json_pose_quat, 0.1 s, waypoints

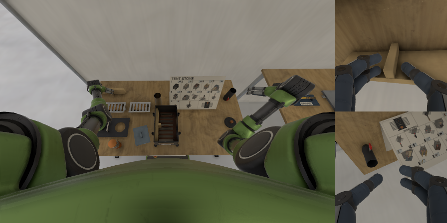R 480 -520 338, 51 30 -81, 5 93 37, 27, tips 0 -23 145, 12 22 147, -12 22 146. L 671 527 64, 33 -23 -91, 26 95 -15, 32, tips 0 25 146, 12 -24 147, -12 -24 147. Base. Head 0 66. Camera 93 0 920, 41 0 -91, 0 -100 0
{"right": {"position": [0.480, -0.520, 0.338], "rotation": [0.254, 0.072, 0.948, 0.176], "gripper": 0.027, "thumb": [0.000, -0.023, 0.145], "index": [0.012, 0.022, 0.147], "middle": [-0.012, 0.022, 0.146]}, "left": {"position": [0.671, 0.527, 0.064], "rotation": [0.183, 0.117, 0.971, -0.097], "gripper": 0.032, "thumb": [0.000, 0.025, 0.146], "index": [0.012, -0.024, 0.147], "middle": [-0.012, -0.024, 0.147]}, "base": [0.000, 0.000, 0.000], "head": [0.001, 1.149]}

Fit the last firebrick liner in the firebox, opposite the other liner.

{"right": {"position": [0.481, -0.520, 0.338], "rotation": [0.255, 0.070, 0.948, 0.176], "thumb": [0.000, -0.022, 0.145]}, "left": {"position": [0.672, 0.527, 0.064], "rotation": [0.188, 0.117, 0.970, -0.101], "gripper": 0.022, "thumb": [0.000, 0.019, 0.146], "index": [0.012, -0.018, 0.147], "middle": [-0.012, -0.018, 0.147]}, "base": [0.000, 0.001, 0.000], "head": [0.004, 1.148]}
